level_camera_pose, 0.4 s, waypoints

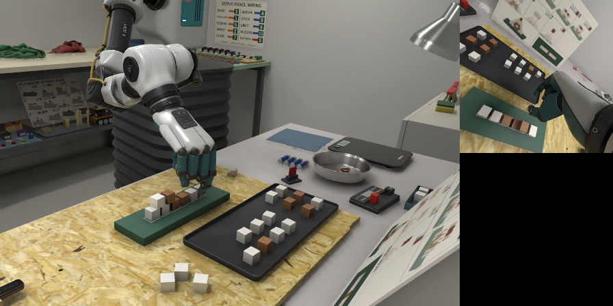R -47 298 632, 0 100 0, 77 0 -64, 13, tips 15 27 124, 16 67 125, 6 43 73, -10 41 63, -22 40 57. Base. Camera 399, 2 35 94, 100 -6 0
R488575408500600500577500436013t500500500i500500500m500500500r500500500l500500500 B500500500

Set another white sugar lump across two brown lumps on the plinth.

R512583397500600500574500432014i500499500m500500501r500500503l501499502
